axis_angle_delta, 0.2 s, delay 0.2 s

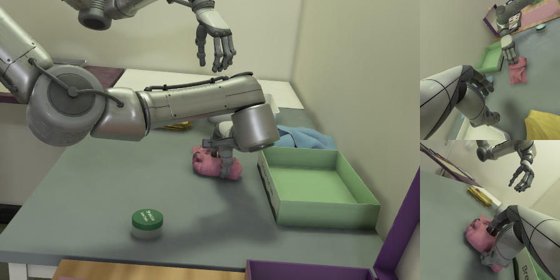R 641 -22 28, -6 37 -93, -13 92 37, 45, tips 13 19 134, 25 80 135, 6 81 135, -11 80 131. L 617 266 192, 0 0 -100, -62 79 0, 48, tips 13 -18 134, 25 -82 136, 7 -83 135, -11 -83 131. Base. Camera 534 -1009 467, 7 93 -36, 100 -5 8

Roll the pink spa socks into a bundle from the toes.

right position: -0.1 0.4 -0.3; rotation: 0.67 0.32 -0.66 0.1; gripper: 3.3; thumb: 0.1 0.5 0.1; index: 0.0 -0.8 0.0; middle: 0.0 -0.8 0.0; ring: 0.0 -0.8 0.0
left position: 0.0 0.0 0.0; gripper: 4.8; thumb: 0.0 0.0 0.0; index: 0.0 0.0 0.0; middle: 0.0 -0.1 0.0; ring: 0.0 0.0 0.0
base: 0.0 0.0 0.0
